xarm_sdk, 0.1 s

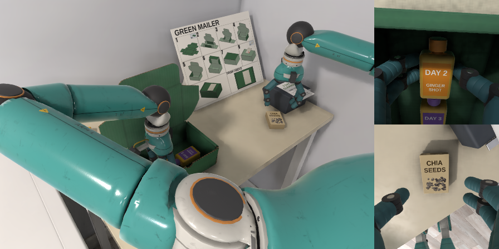R 607 -163 89, 0 0 -100, -18 -98 0, 70, tips 0 -44 145, 12 43 147, -12 43 147. L 436 265 24, 0 0 -100, 89 46 0, 37, tips 0 27 145, 12 -27 146, -12 -27 146. Base. Camera -85 291 617, 76 -15 -64, -18 -98 2
right.set_servo_cartesian([607.2, -163.4, 89.4, -179.9, -0.1, -10.6])
right.set_gripper_position(470)
right.move_thumb(0.0, -44.0, 145.3)
right.move_index(11.5, 42.9, 146.5)
right.move_middle(-11.5, 42.7, 146.7)
left.set_servo_cartesian([436.3, 264.8, 24.3, 179.9, 0.3, 117.7])
left.set_gripper_position(248)
left.move_thumb(0.0, 27.1, 144.9)
left.move_index(11.5, -26.8, 146.3)
left.move_middle(-11.5, -26.9, 146.4)
base.move(0.0, 0.0, 0.0)

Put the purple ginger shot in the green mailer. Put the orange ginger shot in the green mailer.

right.set_servo_cartesian([607.1, -163.4, 87.3, -179.9, 0.0, -10.6])
right.set_gripper_position(471)
right.move_thumb(0.0, -44.3, 145.3)
right.move_index(11.5, 43.3, 146.5)
right.move_middle(-11.5, 43.0, 146.7)
left.set_servo_cartesian([436.0, 265.2, 22.9, 180.0, 0.2, 117.6])
left.set_gripper_position(150)
left.move_thumb(0.0, 17.1, 142.9)
left.move_index(11.5, -18.8, 144.4)
left.move_middle(-11.5, -18.9, 145.4)
